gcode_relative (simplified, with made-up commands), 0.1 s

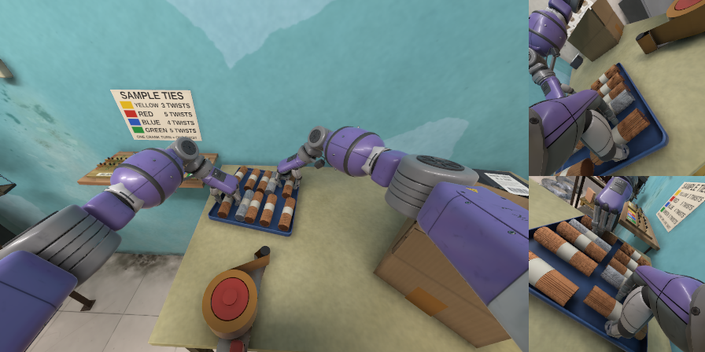R 665 -199 21, 1 -8 -100, 44 89 -7, 25, tips 15 19 124, 15 74 125, 7 43 74, -10 40 66. L 617 24 23, 18 -5 -98, 33 94 1, 25, tips 15 -19 125, 15 -74 125, 6 -44 74, -10 -40 66. Base. Camera 175 -16 458, 78 -15 -60, -19 -98 0

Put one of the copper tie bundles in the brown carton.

T1 G91 G1 X0.0 Y0.0 Z0.0 A0.0 B0.0 C0.0 S25.4
T2 G91 G1 X0.0 Y0.0 Z0.0 A0.0 B0.0 C0.0 S24.2
T2 M100 (thumb) 0.0 0.0 -0.9
